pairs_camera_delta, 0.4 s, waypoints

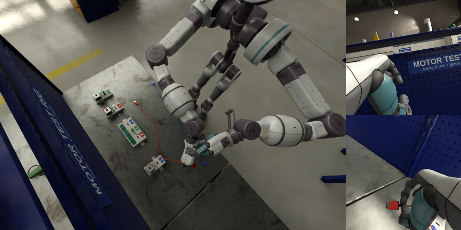R 93 289 952, 3 61 79, -43 72 -54, 0, tips 23 46 133, 32 64 136, 8 55 79. L 82 151 707, -80 34 50, 41 -30 86, 18, tips 24 -32 133, 25 -85 135, 9 -55 92. Base. Camera 1969, 8 -38 -92

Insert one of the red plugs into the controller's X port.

R: position x=-73 y=-55 z=+4 rotation rx=+3.2 ry=-17.1 rz=-3.7 thumb thumb_x=+2 thumb_y=+8 thumb_z=-4 index index_x=-2 index_y=-8 index_z=-6 middle middle_x=+0 middle_y=+0 middle_z=+0 | L: position x=+0 y=+0 z=+0 rotation rx=+0.0 ry=+0.0 rz=-0.1 grip=+1 thumb thumb_x=+0 thumb_y=+1 thumb_z=+0 index index_x=+0 index_y=+0 index_z=+0 middle middle_x=+0 middle_y=+0 middle_z=+0 | base forward=+0 left=+0 turn_left=+0.0
